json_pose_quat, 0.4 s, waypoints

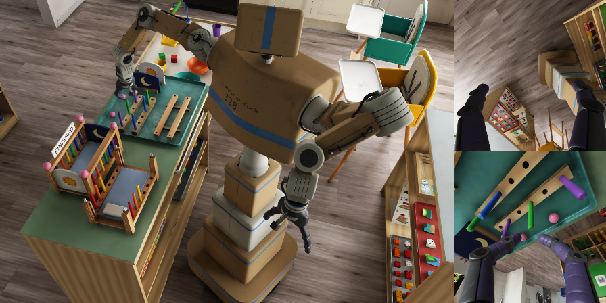R 128 -722 157, -8 -33 -94, 97 -23 0, 25, tips 0 -21 146, 0 20 146. L 324 373 455, 0 0 -100, 0 -100 0, 126, tips 0 75 146, 0 -74 147. Base. Camera 861 604 1439, -49 -43 -76, -69 72 4
{"right": {"position": [0.128, -0.722, 0.157], "rotation": [0.107, 0.771, 0.612, -0.137], "gripper": 0.025, "thumb": [0.000, -0.021, 0.146], "index": [0.000, 0.020, 0.146]}, "left": {"position": [0.324, 0.373, 0.455], "rotation": [0.000, -1.000, 0.000, 0.001], "gripper": 0.126, "thumb": [0.000, 0.075, 0.146], "index": [0.000, -0.074, 0.147]}, "base": [0.000, 0.000, 0.000]}

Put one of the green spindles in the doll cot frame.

{"right": {"position": [0.128, -0.723, 0.122], "gripper": 0.016, "thumb": [0.000, -0.019, 0.145], "index": [0.000, 0.016, 0.146]}}
